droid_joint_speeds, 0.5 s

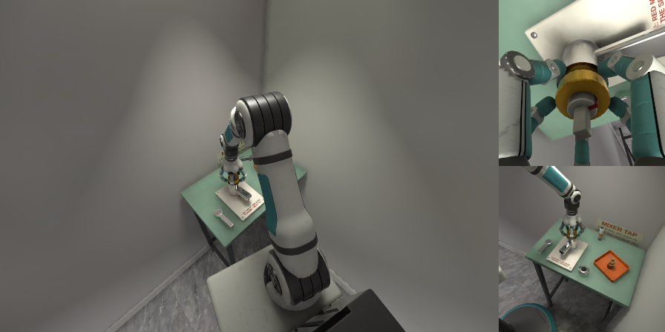R joints 4 34 105 0 41 -122, 586 -38 148, 0 0 -100, -46 89 0, 65, tips 0 -41 146, 39 -12 147, 24 33 146, -24 33 146, -38 -13 146. Torso joints 982. Base. Head -26 47. Camera 14 152 887, 61 -30 -74, -44 -90 0

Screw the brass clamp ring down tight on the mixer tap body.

[0.00, 0.00, 0.00, -0.01, 0.01, -1.50, 0.59, 0.000, 0.000, 0.000, 0.000, 0.000, 0.000, 0.000, 0.000, 0.000, 0.000, 0.000, 0.000, 0.000, 0.000, 0.000, 0.000, 0.000, 0.000, 0.000, 0.00, 0.00]
